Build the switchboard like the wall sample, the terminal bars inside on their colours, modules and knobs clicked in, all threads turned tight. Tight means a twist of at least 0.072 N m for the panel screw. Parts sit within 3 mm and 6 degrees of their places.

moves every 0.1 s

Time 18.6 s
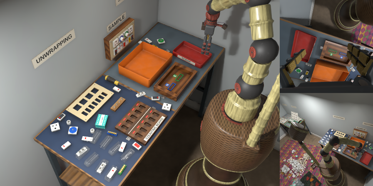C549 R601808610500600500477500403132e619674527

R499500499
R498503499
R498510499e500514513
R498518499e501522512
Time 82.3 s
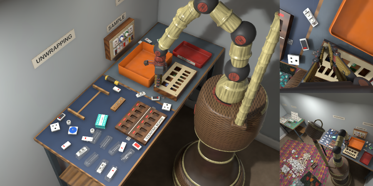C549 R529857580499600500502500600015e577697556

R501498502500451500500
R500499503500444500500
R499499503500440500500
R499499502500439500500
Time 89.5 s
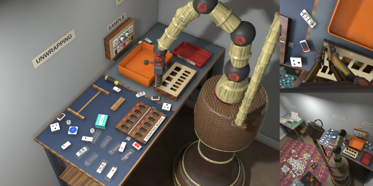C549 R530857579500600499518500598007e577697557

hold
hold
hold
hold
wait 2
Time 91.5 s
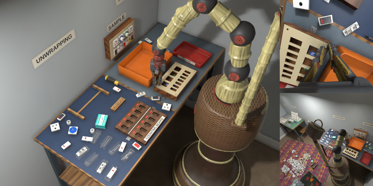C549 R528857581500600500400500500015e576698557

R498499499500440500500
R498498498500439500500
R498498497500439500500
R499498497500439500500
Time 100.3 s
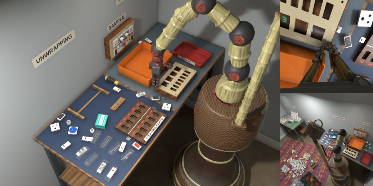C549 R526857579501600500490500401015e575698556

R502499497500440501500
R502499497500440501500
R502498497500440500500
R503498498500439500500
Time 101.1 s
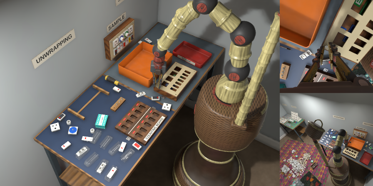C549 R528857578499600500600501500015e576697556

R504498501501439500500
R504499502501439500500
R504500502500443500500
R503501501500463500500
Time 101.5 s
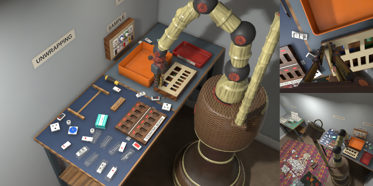C549 R529857578500600500570500572015e576697556

hold
R501499500500497500500
hold
hold
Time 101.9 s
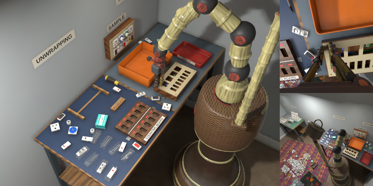C549 R529857578500600500565500576015e576697556

hold
R501499500500501500485
hold
hold
hold
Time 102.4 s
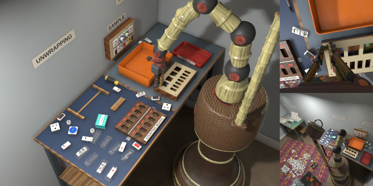C549 R529857578500600500566500575015e576697556

R501499500500501501500
R501498500500504501500
R501498499500514500500
R500498499500526500500
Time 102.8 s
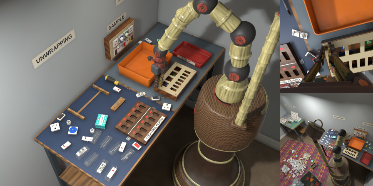C549 R529858578500600500575500566008e576697556

R499498499500541500500
R499498498500553500500
R498498499499560500500
R498498499499561500500
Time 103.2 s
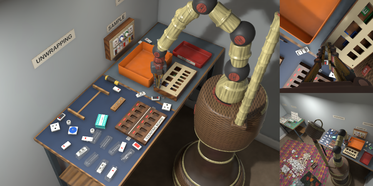C549 R528858578500600500600500500007e576697556

R498498500500561500500
R498498500500561500500
R498498501500562501500
R498498501500562501500
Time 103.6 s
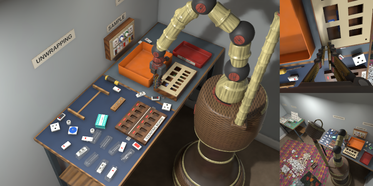C549 R527858578500600500566500425007e575698556

R498498502500561500500
R499498502500561500500
R499498503500561500500
R500498503500561501500
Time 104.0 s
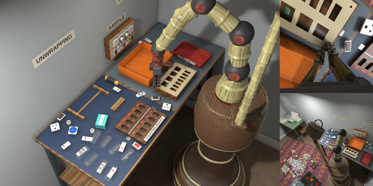C549 R527858580501600500487500401007e574698557

R501498503500561501500
R501498503500562501500
R502498502500562500500
R502498502500562500500
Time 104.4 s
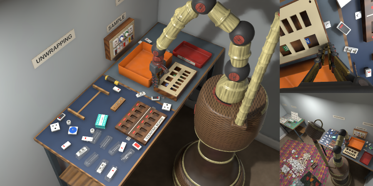C549 R527858581500600500417500444007e575698557

R502498502500561500500
R503498501500561500500
R503498501500562500500
R503498500500562500500
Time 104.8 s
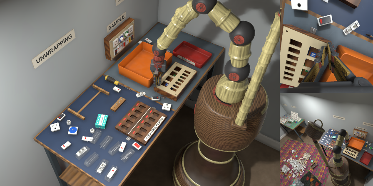C549 R529858581500600500403500525007e575698558

R503498499500561500500
R503498499500561500500
R503498498500561500500
R502498498500562500500
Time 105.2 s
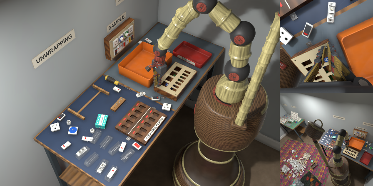C549 R530858580500600500455500589007e576698557

R502498498500562500500
R501498498500558500500
R501498499500538500500
hold
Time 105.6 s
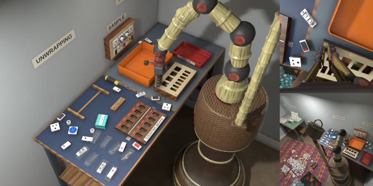C549 R530858579500600500518500598007e576697557

hold
hold
R501498501500500500510
R501497501
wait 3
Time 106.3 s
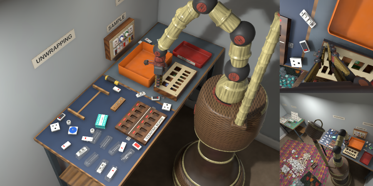C549 R530857579500600500519500598010e576697557

hold
hold
hold
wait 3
R501498499
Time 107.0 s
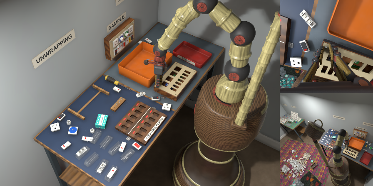C549 R530857579500600500519500598018e576697557

R501490499
R501475500
R499465500500492501500
R497464498500479500500
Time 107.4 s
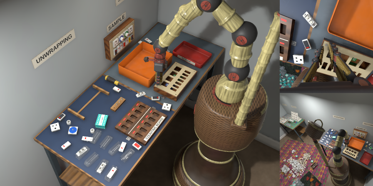C549 R529850579500600500516500599018e581693554

R492471494500468500500
R484480491500462499500
R479489489500460499500
R477495488499459500500
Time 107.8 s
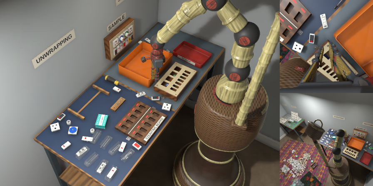C549 R524841576500600500467500594018e583690551

R478498488499459500500
R478499488500460500500
R478499488500460501500
R478499487499460501500
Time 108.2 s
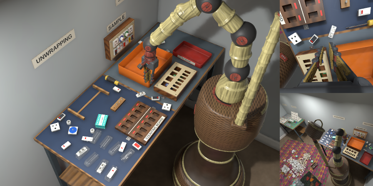C549 R514841571501600500422500562018e578692549

R477498487499459500500
R477499488500459500500
R478499488500459501500
R478499488500460501500
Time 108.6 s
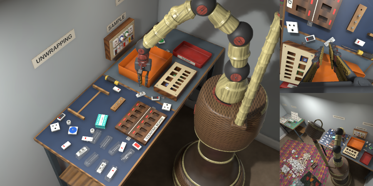C549 R505841566501600500401501510018e572694547

R478498488500460501500
R478499488500460500500
R477499488499459500500
R478499488499459500500
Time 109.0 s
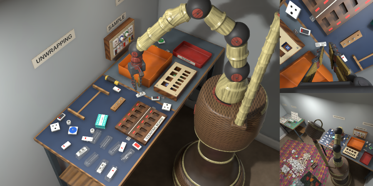C549 R495841561501600500410501455018e567697545

R477499489500460501500
R478499488500460501500
R478499488500460500500
R478498488500459500500
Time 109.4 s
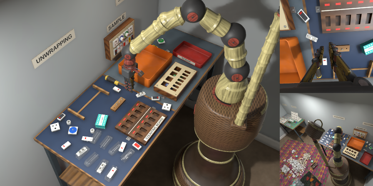C549 R486842556501600501448501415018e561700543

R478498489499459501500
R478498489499459501500
R478499489500460500500
R477499488500460500500
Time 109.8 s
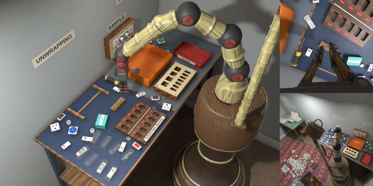C549 R476842551501600501502501400018e555704541

R478502488500460501500
R479505489500459501500
R482510491500459501500
R486516492500460500500
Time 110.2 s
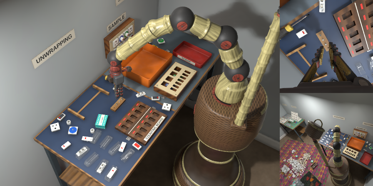C549 R467844546500600501555501417018e549709539

R491523495499465500500
R496528498499475501500
R500524500500486501500
R502512501500494501500
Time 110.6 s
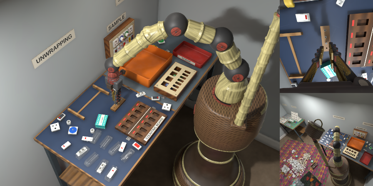C549 R465855544501600500582500443018e544716538

R501501500
hold
hold
R501507501
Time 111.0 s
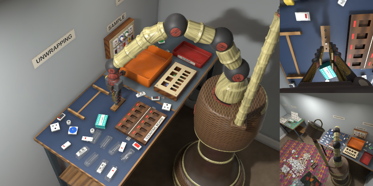C549 R465856544500600500583500444018e543716538

R501515501
R502519501
R501514501
R502507501
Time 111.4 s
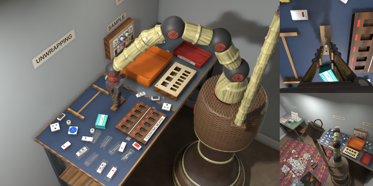C549 R465862544500600500583500444018e541720538

R502502501
hold
hold
hold
R501498500500500500482
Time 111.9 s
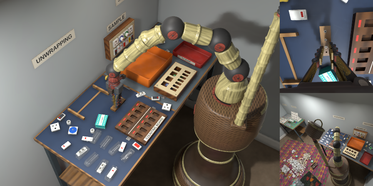C549 R465863545500600500583500444018e541720539

hold
hold
hold
hold
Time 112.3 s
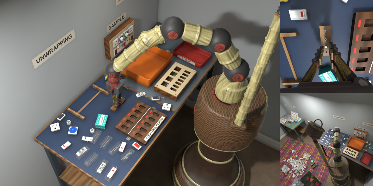C549 R465863544500600500583500444016e541720538

hold
hold
hold
hold
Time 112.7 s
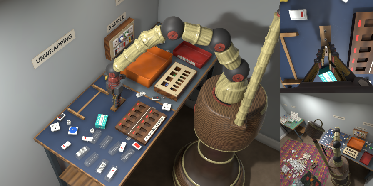C549 R465863544500600500583500444008e541720538

hold
R501496501
R501482501
R502465501
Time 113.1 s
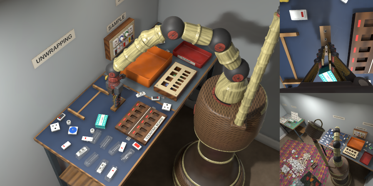C549 R465862544500600500583500444008e541719538

R503447503500496500500
R509441506500493500500
R521449518500490500500
R536465530500490499500
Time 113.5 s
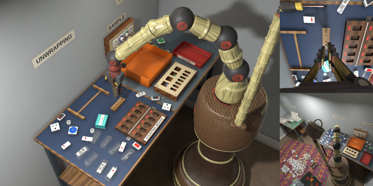C549 R468841547499600501587501451007e552706539

R547483539500489499500
R550493543500489499500
R551499544500489499500
R551500543500489499500
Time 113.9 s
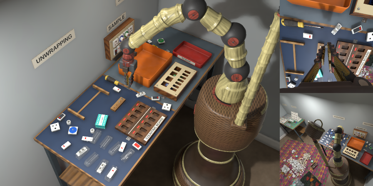C549 R487837563499600500593501464007e564698546

R551500543501489499500
R552500543501489499500
R552499544501490499500
R552499544501490499500
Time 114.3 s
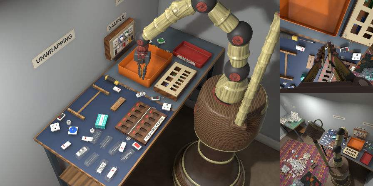C549 R507837580499600499598501478007e576693553

R552500544501489499500
R552500543501489499500
R552500543501489500500
R552500543501489499500
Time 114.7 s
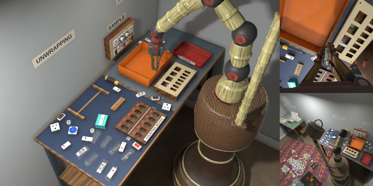C549 R527837598499600499600501493007e586690559

R552500543501489499500
R551500543501489499500
R551500543501489499500
R551501542501489499500
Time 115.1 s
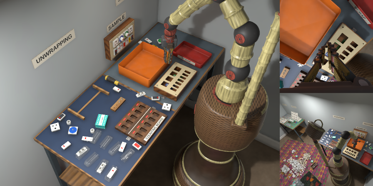C549 R547837615499600499600501508007e595689566

R548510539501489499500
R542521534501490499500
R527531522501493499500
R512533510501496499500
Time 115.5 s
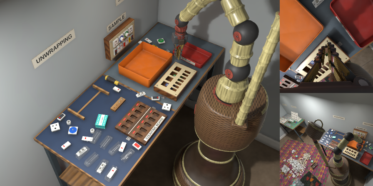C549 R563845629499600499598501521007e598693576

R503523501
hold
hold
R502498498
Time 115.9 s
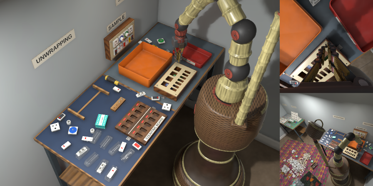C549 R563851629500600500597500523007e596696579

hold
hold
hold
R500499499
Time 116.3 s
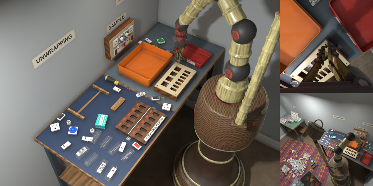C549 R563851629500600499597500523007e596696579

R500499498
hold
hold
hold
R500500499501500500500
